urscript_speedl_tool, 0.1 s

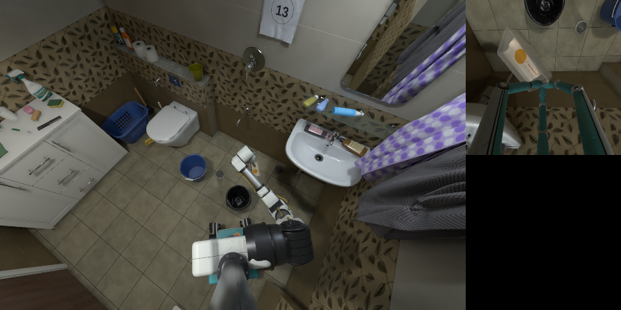R 137 1160 545, 22 93 30, -48 -16 86, 0, tips 0 -9 197, 1 3 199, -5 1 199. Base. Head -7 63. Camera 1947, 0 89 45, 100 0 0

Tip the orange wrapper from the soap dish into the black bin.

speedl(in_tool([0.194, -0.002, 0.139, 0.15, 0.13, 0.22]), a=5)
rq_move(185)
set_thumb([0.000, 0.000, 0.000])
set_index([0.000, 0.000, 0.000])
set_middle([0.000, 0.000, 0.000])
set_base([0.000, 0.000, 0.00])
set_head([0.00, 0.00])
